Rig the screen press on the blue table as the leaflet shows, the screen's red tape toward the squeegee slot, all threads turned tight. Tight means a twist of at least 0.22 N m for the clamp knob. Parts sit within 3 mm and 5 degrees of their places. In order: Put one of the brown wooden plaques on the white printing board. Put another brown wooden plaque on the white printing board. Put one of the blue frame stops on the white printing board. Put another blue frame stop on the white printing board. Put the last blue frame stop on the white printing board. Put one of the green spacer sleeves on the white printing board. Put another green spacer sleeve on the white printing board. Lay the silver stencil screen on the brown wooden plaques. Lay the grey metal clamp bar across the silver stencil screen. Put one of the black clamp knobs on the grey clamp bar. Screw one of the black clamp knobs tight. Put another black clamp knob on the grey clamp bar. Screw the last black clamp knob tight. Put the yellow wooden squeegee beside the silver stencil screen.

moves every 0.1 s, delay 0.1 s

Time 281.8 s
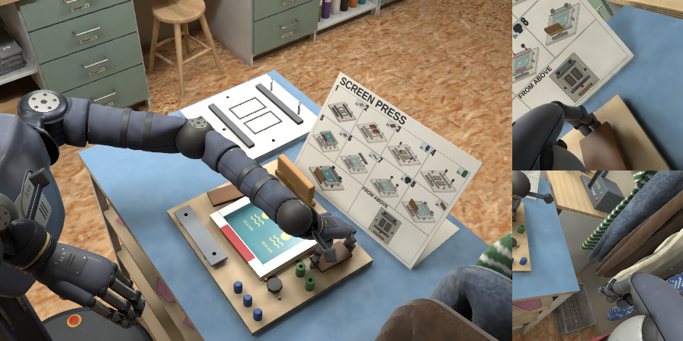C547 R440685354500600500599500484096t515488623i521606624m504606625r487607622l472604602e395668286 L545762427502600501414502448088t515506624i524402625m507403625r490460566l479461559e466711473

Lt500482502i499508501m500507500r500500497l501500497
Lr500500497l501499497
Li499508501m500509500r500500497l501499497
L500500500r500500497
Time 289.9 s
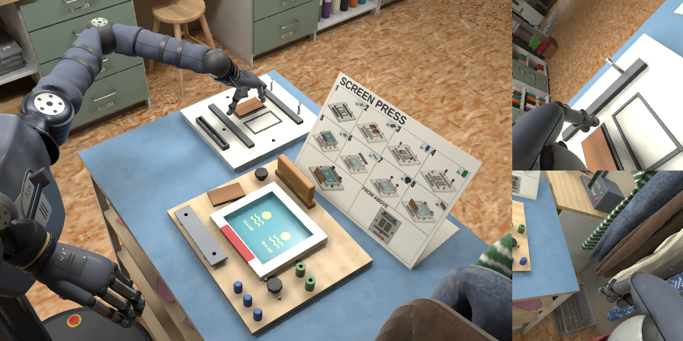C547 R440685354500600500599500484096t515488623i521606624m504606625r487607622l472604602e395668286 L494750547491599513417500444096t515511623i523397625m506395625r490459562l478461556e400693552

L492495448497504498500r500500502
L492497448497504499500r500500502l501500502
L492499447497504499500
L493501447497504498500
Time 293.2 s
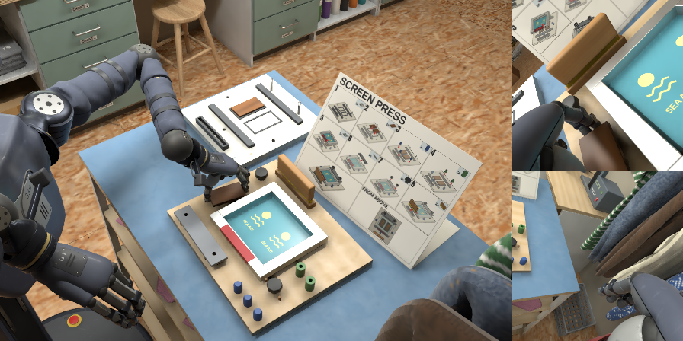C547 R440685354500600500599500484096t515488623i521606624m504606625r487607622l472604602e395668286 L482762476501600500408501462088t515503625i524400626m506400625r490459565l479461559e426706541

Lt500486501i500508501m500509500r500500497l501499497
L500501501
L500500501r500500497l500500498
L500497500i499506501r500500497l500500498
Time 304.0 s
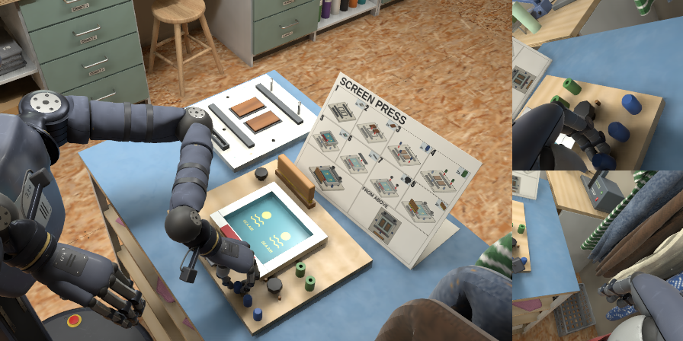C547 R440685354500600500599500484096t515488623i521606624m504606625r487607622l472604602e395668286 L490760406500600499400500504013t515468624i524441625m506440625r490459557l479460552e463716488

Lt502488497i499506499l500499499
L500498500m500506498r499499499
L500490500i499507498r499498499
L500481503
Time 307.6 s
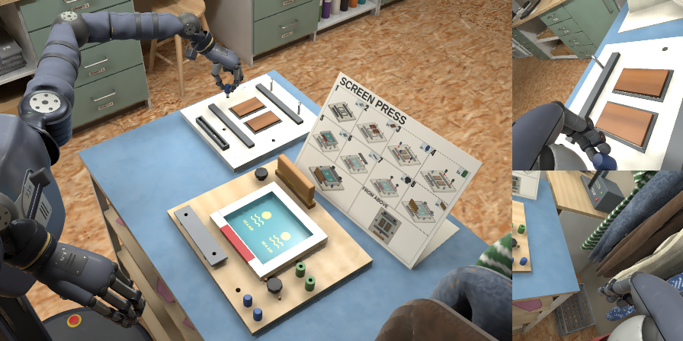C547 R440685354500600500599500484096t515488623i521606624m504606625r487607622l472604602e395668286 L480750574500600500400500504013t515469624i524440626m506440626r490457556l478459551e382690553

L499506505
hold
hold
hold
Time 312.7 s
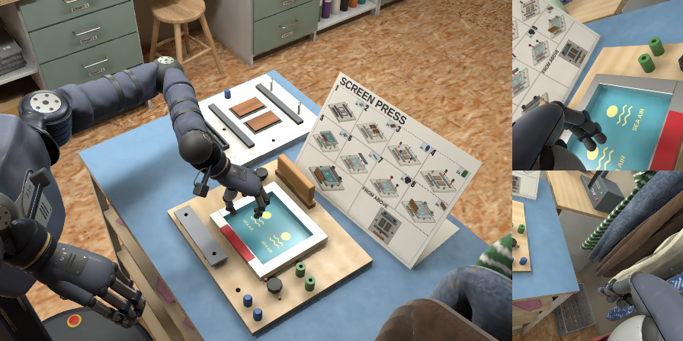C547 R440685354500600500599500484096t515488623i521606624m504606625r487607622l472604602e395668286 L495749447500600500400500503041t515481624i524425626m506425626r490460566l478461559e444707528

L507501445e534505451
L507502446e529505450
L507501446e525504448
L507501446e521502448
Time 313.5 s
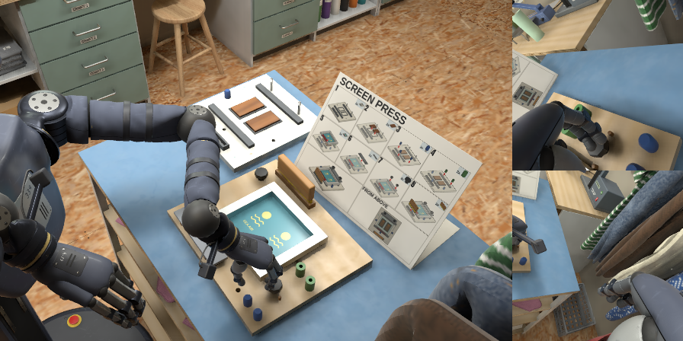C547 R440685354500600500599500484096t515488623i521606624m504606625r487607622l472604602e395668286 L500751399500600500400500503041t515481624i524425626m506425626r490460566l478461559e466710483

L504504474
L502506485
L501504494
L500501498
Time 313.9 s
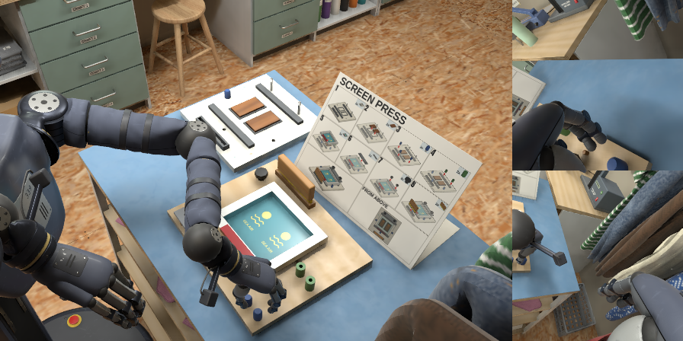C547 R440685354500600500599500484096t515488623i521606624m504606625r487607622l472604602e395668286 L501753389500600500400500503041t515481624i524425626m506425626r490460566l478461559e466712470

hold
hold
L500504501t500491500i500510500m500509500e500499502
L500509501t500488500i500513500m500513500e500500501
L500511500t500488500i500514500m500513500
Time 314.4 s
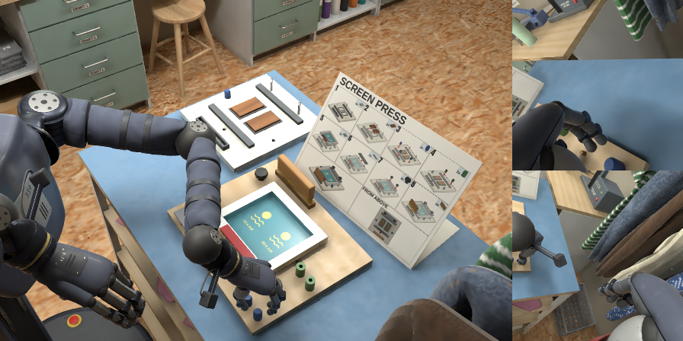C547 R440685354500600500599500484096t515488623i521606624m504606625r487607622l472604602e395668286 L501755389500600500400500503027t515475625i524433626m506432626r490460566l478461559e466712471

L500512500t500496500i500507499m500506499
L500512500t500496500i500504500m500504500
L500510500t500501500i500502500m500502500
L499506501t501495498i499504499m500503499r500500499
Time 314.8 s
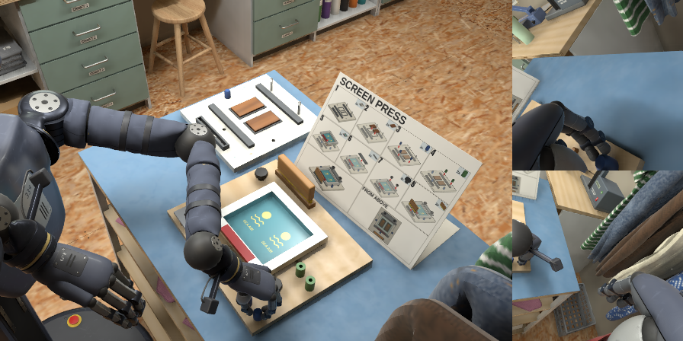C547 R440685354500600500599500484096t515488623i521606624m504606625r487607622l472604602e395668286 L501759389500600500400500504016t515470625i524440626m506439626r490460566l478461559e466714471

Lt501491497i499506498m500505498r500500497l500500497
Ll501500497
L500498500t501490497i499506498m500505498r500500497
L500490501t501489497r500500497l501499498
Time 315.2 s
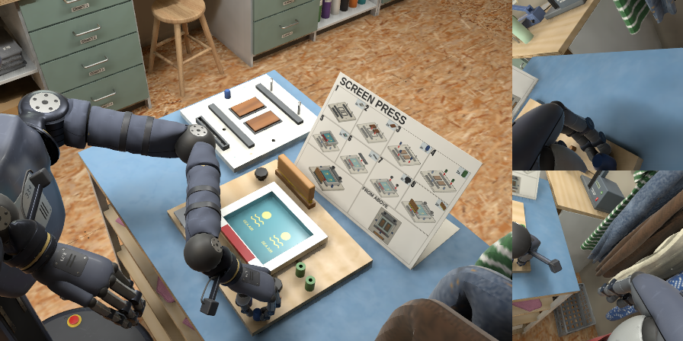C547 R440685354500600500599500484096t515488623i521606624m504606625r487607622l472604602e395668286 L501760389500600500400500503013t515469624i524441626m507440625r490460563l479461557e466714471

L501480504500501500500i499507498m499506498l501499498
L504474519500504500500r500500497l500500498
L507473535500506500500i499506498r500500497l500500498
L507476548500507500500m500505498l500500498e495487551
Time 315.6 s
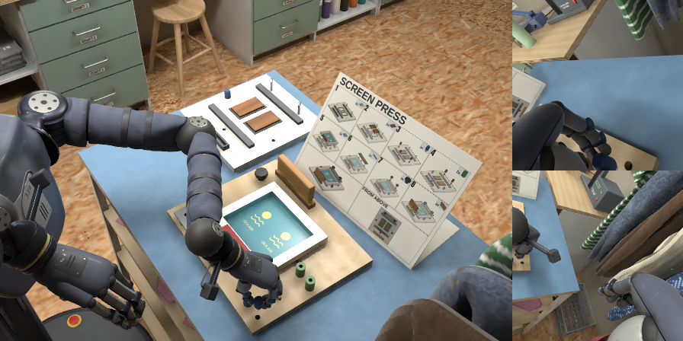C547 R440685354500600500599500484096t515488623i521606624m504606625r487607622l472604602e395668286 L503750397500600500400500508013t515469624i524442626m506441625r490460560l479460554e466710479

L504481553500509500500t501490498r500499497l500499498e490488556
L501484555500510500500t501491498m500504498l500499498e484491558
L498487555500510501500e479494556
L496489556500510501500t501491498i499504499r500499499l500499499e474492555
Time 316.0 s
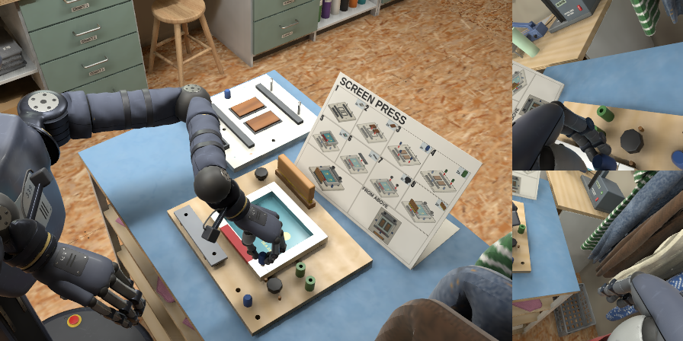C547 R440685354500600500599500484096t515488623i521606624m504606625r487607622l472604602e395668286 L504743420500600500403501522013t515469624i524442625m506441625r490459557l478459552e460706504

L496492557500511500500t501492498
L495493557500511500500m500503499r499499499
L493495557500511501500t500493498r499499499
L493495556500512500500r500499500
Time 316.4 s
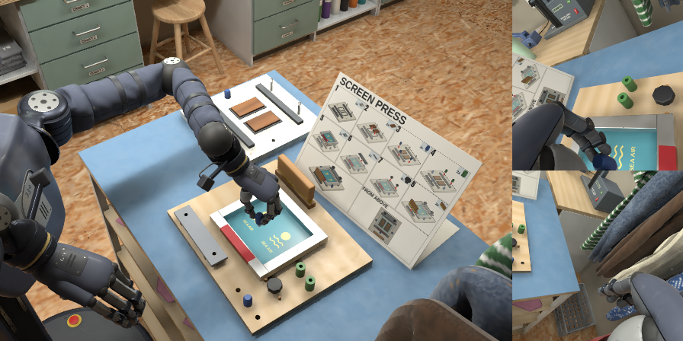C547 R440685354500600500599500484096t515488623i521606624m504606625r487607622l472604602e395668286 L503740442500600500407501536013t515469624i524441626m506441625r490458556l478458551e449704522

L492496556500512500500t500494499i499504499l500500501
L491498556500512501500r500500501
L491499556500513500500m500503499l501501501
L490500556500513500500t501494499i499503499m500502499r500500501l501501501
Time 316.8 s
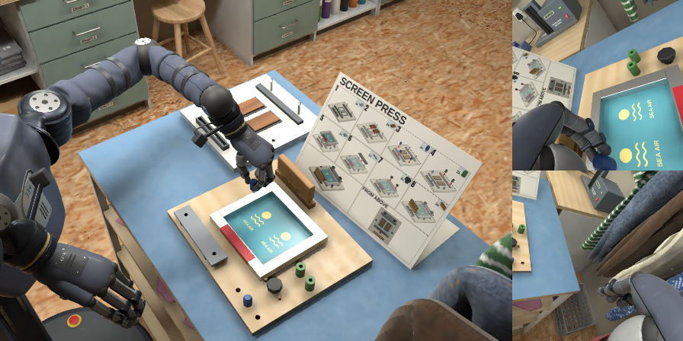C547 R440685354500600500599500484096t515488623i521606624m504606625r487607622l472604602e395668286 L499739466500600500415500553014t514470625i524442626m506441625r490458557l478458552e430701540

L489500556501512500500t501495499r500500501l501501501
L488502556501512500500t501496499i500502499r500501502l500501502
L488503556500512500500t501497499m500501499r500501503
L487504556500512501500r500501503l500501502
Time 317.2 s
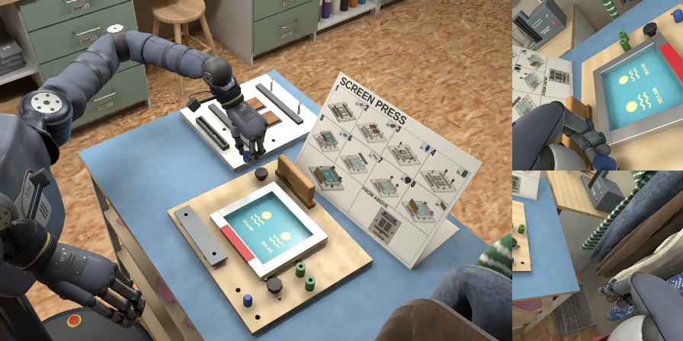C547 R440685354500600500599500484096t515488623i521606624m504606625r487607622l472604602e395668286 L495739491501600500426500567014t515470625i524441626m506441625r490458559l478460554e412697549

L486506555500512501500l501500502
L485507554500511500500t500493498i499503499m500503499
L483509553501511500500r500500499l500500499
L482511552501511500500r500499498l500500498
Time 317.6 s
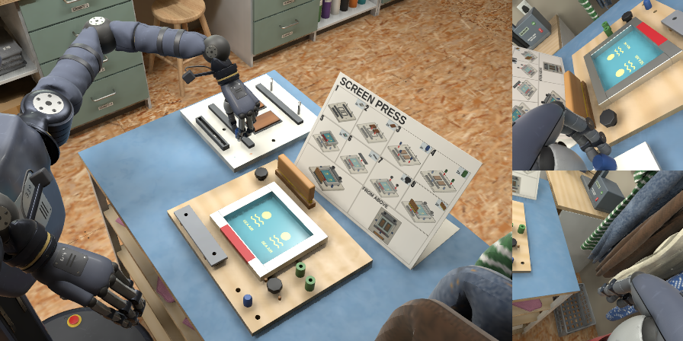C547 R440685354500600500599500484096t515488623i521606624m504606625r487607622l472604602e395668286 L488742518500600500440500580014t515469624i524441625m506440625r490459561l479460555e398692552

L481514550500510500500i499504499
L480516543500508500500r500499498l500499498e490499502
L481517533501507500500t501493499e492503502
L487516520501505500500e497501500
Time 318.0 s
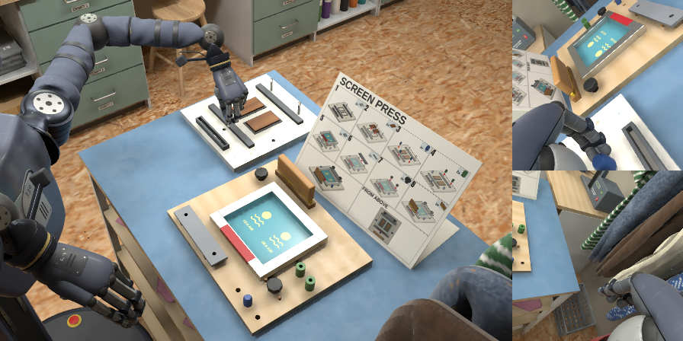C547 R440685354500600500599500484096t515488623i521606624m504606625r487607622l472604602e395668286 L480749537501600500451501587014t514469624i524441626m506440625r490458559l478459553e393692553

L494514509500503500500
L498509503t501494499
L500503500t501495499i499503499
L500500499501500501500t501496499m500502499r500500501l501500501
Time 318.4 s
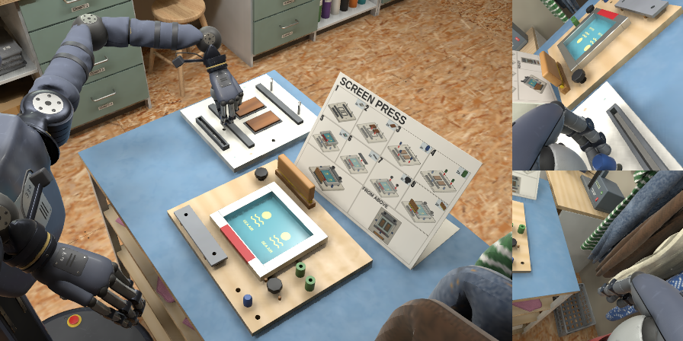C547 R440685354500600500599500484096t515488623i521606624m504606625r487607622l472604602e395668286 L478753540501600499453501588014t514469625i524441626m506440625r490458558l478459553e393691553

hold
Li500503499l501501502
Li500502499r500501501
L500502499501500501500
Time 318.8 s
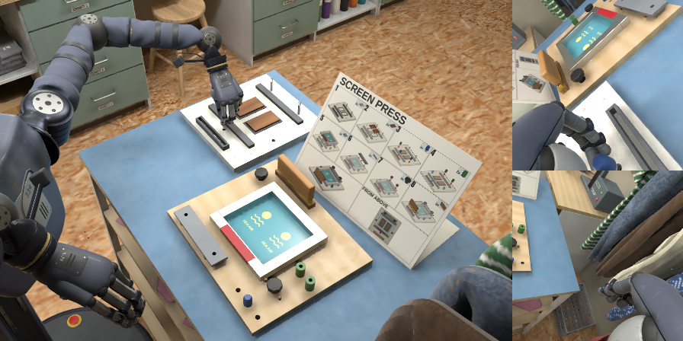C547 R440685354500600500599500484096t515488623i521606624m504606625r487607622l472604602e395668286 L478753539500600500453500588014t515470625i524441626m506440625r490458559l479460554e393691553

L500505498502500502500
L501505498
L501504500
L500504501501500500500t501495498i499503499
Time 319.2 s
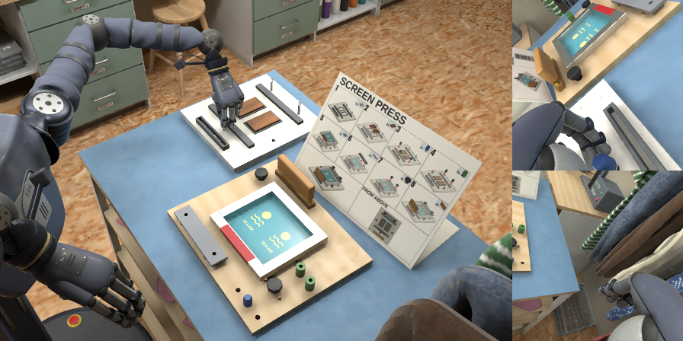C547 R440685354500600500599500484096t515488623i521606624m504606625r487607622l472604602e395668286 L478755539498600502453497588014t515470625i524441625m506440625r490459560l479460555e394692553

L499504500
L499503499t501494498
Lt501492498i499504499m500503499r499499499l500499499
Lt501491498i499505499m500504499r499499498l500499498
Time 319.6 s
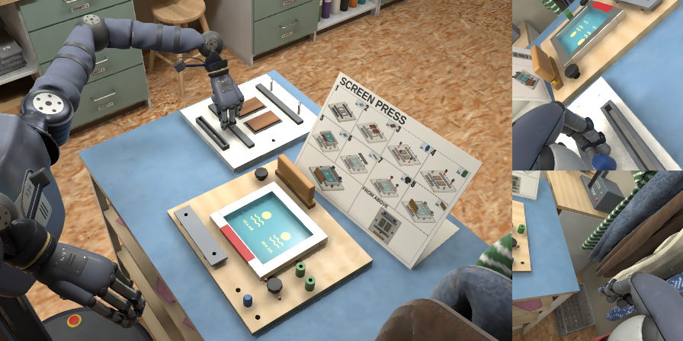C547 R440685354500600500599500484096t515488623i521606624m504606625r487607622l472604602e395668286 L478756539498600503453497588014t515470624i523441625m506440625r490459560l479460554e395692553

Lt501490498r500499497
L500501501t501491498i499506498l500499498
L499506501498500499500r500499498
L499510501497500498500t501493498i499505498
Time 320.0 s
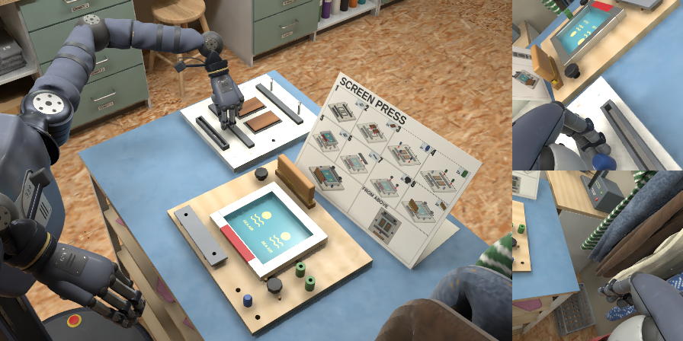C547 R440685354500600500599500484096t515488623i521606624m504606625r487607622l472604602e395668286 L478757539499600502453498588013t515469624i523441626m506440626r490458557l478459552e395692553

L499507501t501494499i500504499
L500502501500500499500t500495499m500503499
Lt501493499r500500501
Lt500493498
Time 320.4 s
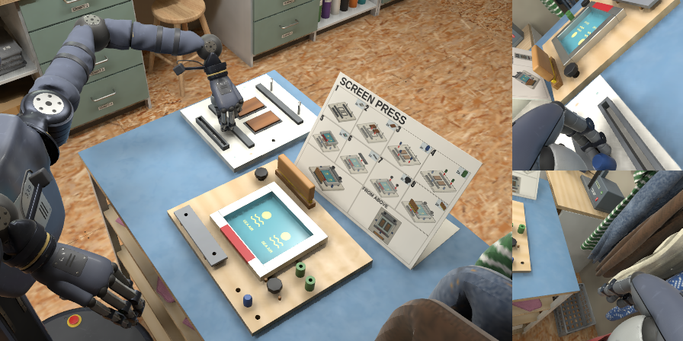C547 R440685354500600500599500484096t515488623i521606624m504606625r487607622l472604602e395668286 L478759539500600500453500588013t515469625i524441626m507441625r490457557l478458552e394692553

Lt500495499i499503499
Lt500498500i500501500m500501500r500500499
L500501500t500501500i500499500m500499500r500500499
L500500500t500502500i500498500m500498500
L500498500t500504500i500496500m500496500
L500489500t500505500i500495500m500495500
L500480497t500511500i500486500m500487500r500501504l500500502
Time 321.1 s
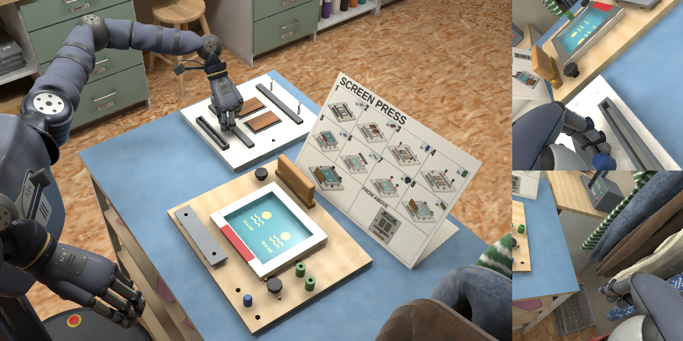C547 R440685354500600500599500484096t515488623i521606624m504606625r487607622l472604602e395668286 L478758539500600501453500588020t515472625i524438626m507437626r490457557l478458552e394692553

L502478481t500508500l501502505
L505481463l500501503
L507485451r500502504l501503504
L508488446i499499500r500502504
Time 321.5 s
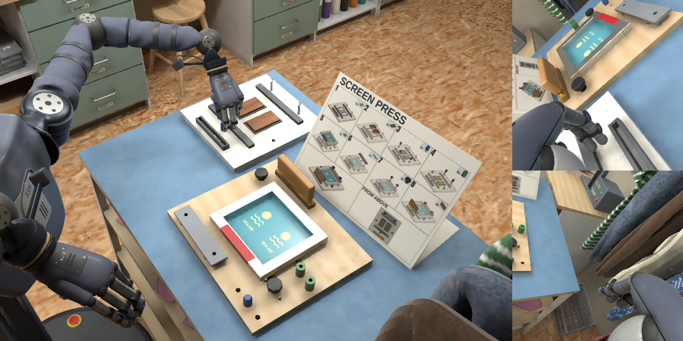C547 R440684354500600500599500484096t515488623i521606624m504606625r487607622l472604602e395668286 L479750529500600501453500588040t515481625i524426626m507426626r490458561l478460555e393691553

L508491445r500501504l501501503
L508494445
L508495445r500500502
L508496444r500500501l500500501
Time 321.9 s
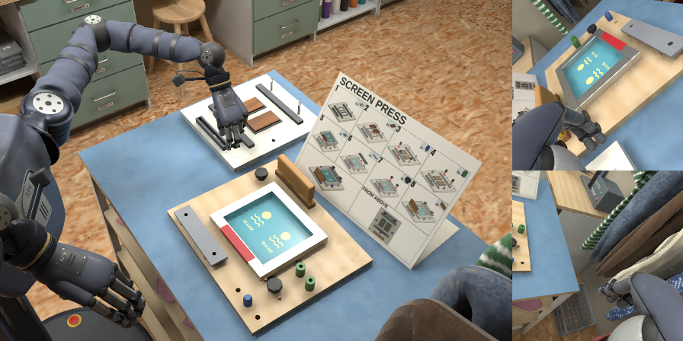C547 R440685354500600500599500484096t515488623i521606624m504606625r487607622l472604602e395668286 L482746508500600501453499588041t515481625i523425626m507425626r490460565l479461558e398693552

L507497444
L508497444
L508498444e536510489
L508499445e537509486
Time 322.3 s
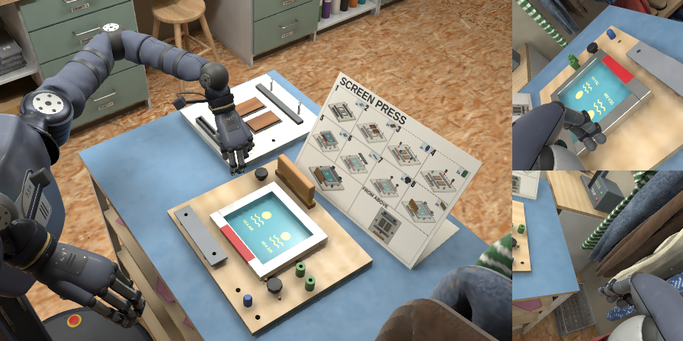C547 R440685354500600500599500484096t515488623i521606624m504606625r487607622l472604602e395668286 L486745480500600501453499588041t515481625i523425626m507425626r490460566l479461559e415698548

L508499445e538510483
L507500444e540511479
L507501444e542508474
L508502445
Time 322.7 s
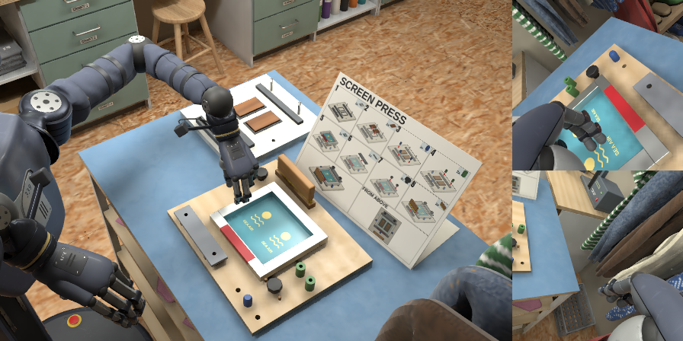C547 R440684354500600500599500484096t515488623i521606624m504606625r487607622l472604602e395668286 L488745459500600501453499588041t515481625i523425626m507425626r490460566l479461559e428702541

L508502445
L508503445
L508504445
L507505445e533503460
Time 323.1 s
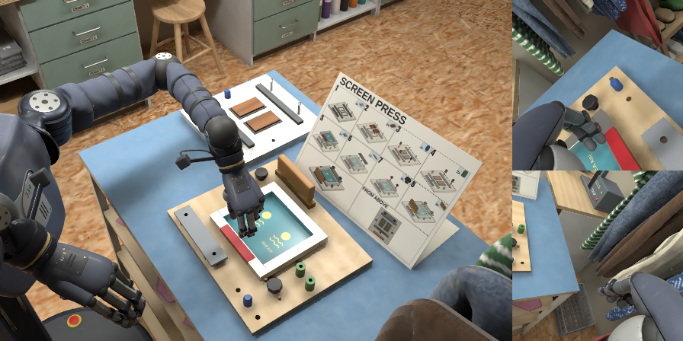C547 R440685354500600500599500484096t515488623i521606624m504606625r487607622l472604602e395668286 L491746434500600501453499588041t515481625i523425626m507425626r490460566l479461559e445705527

L507506445
L508507446
L507509453
L505510461
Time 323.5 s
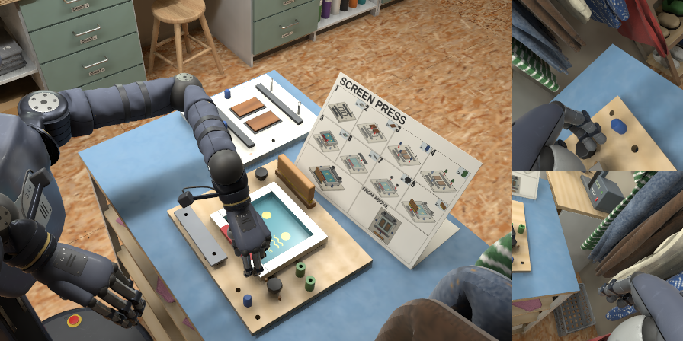C547 R440685354500600500599500484096t515488623i521606624m504606625r487607622l472604602e395668286 L495749408500600501453499588041t515481625i523425626m507425626r490460566l479461559e460708503

L503510474
L502509485
L501505494499500500500
L500502499
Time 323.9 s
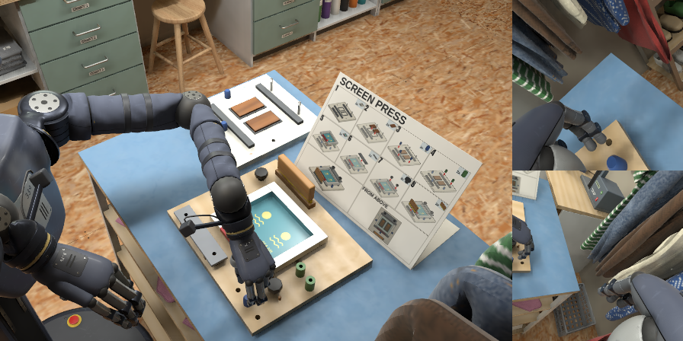C547 R440685354500600500599500484096t515488623i521606624m504606625r487607622l472604602e395668286 L496752398500600501453499588041t515481625i523425626m507425626r490460566l479461559e463710496

hold
hold
L500503500t500495500i500506500m500505500
L500508500t500487500i500513500m500513500
